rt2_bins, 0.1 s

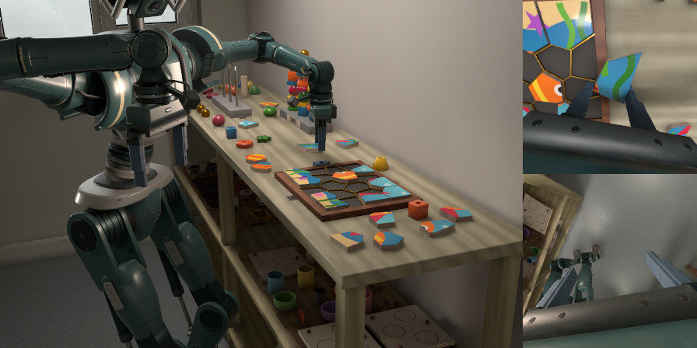R 357 -394 260, 0 0 -100, 0 -100 0, 110. L 351 391 85, -1 1 -100, -49 87 1, 52. Base. Camera 962 -1209 597, -42 84 -33, 90 44 -3

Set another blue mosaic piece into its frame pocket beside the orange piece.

0 128 128 128 128 128 128 0 133 120 122 128 128 139 143 128 128 128
